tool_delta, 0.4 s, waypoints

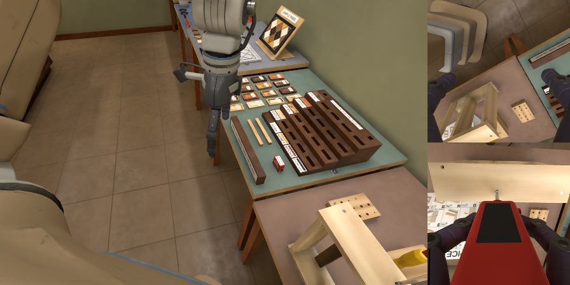R 337 323 62, 0 100 1, -25 -1 97, 34, tips 0 -27 145, 0 24 145. L 13 318 319, 0 100 -1, 26 1 97, 100, tips 0 59 146, 0 -58 146. Base. Camera 740, 0 74 67, 100 0 0

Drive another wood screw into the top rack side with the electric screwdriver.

R499499514499501501485t500539481i500448466 L500500500500500500499t500500500i500500500 B500500500
